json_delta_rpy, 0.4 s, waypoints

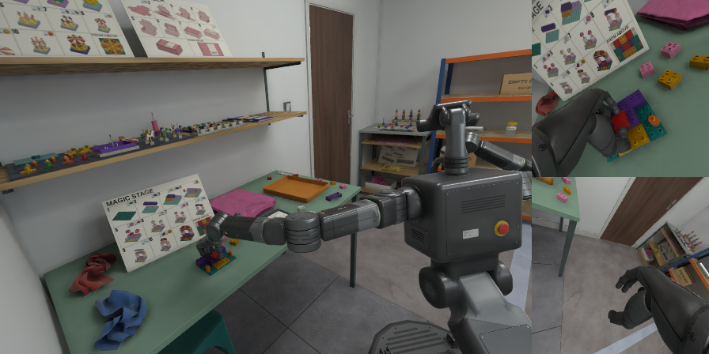R 449 -300 134, 0 0 -100, 100 0 0, 44, tips 15 17 125, 24 76 125, 6 76 125, -10 40 66, -21 39 60. L 254 829 25, 5 -4 -100, -77 -64 -1, 16, tips 17 -25 107, 18 -67 108, 7 -45 62, -10 -42 56, -22 -42 51. Base. Camera -618 689 648, 94 -10 -34, -14 -99 -9

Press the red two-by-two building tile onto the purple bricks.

{"right": {"position": {"x": -0.1, "y": -0.1, "z": 0.0}, "thumb": {"thumb_x": -0.1, "thumb_y": 0.2, "thumb_z": 0.0}, "index": {"index_x": -0.5, "index_y": -0.3, "index_z": 0.0}, "middle": {"middle_x": 0.0, "middle_y": -0.3, "middle_z": 0.0}, "ring": {"ring_x": -0.1, "ring_y": 0.0, "ring_z": 0.0}, "little": {"little_x": 0.4, "little_y": 0.5, "little_z": -0.3}}, "left": {"position": {"x": -0.2, "y": 0.0, "z": 1.5}, "grip": 0.18, "thumb": {"thumb_x": 0.1, "thumb_y": 1.0, "thumb_z": 0.0}, "index": {"index_x": 0.0, "index_y": -1.0, "index_z": 0.0}, "middle": {"middle_x": 0.0, "middle_y": 0.8, "middle_z": 0.5}, "ring": {"ring_x": 0.1, "ring_y": 0.6, "ring_z": 0.0}, "little": {"little_x": 0.3, "little_y": 0.0, "little_z": -0.1}}}
